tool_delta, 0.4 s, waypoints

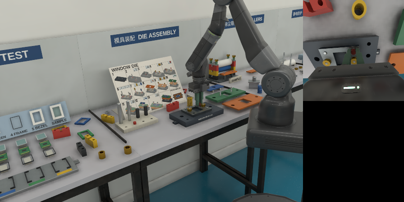R 223 545 1365, 0 100 0, 84 0 54, 14. Base. Camera 600, -2 35 94, 100 7 0

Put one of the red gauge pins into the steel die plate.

R500500501500500500513 B500500500
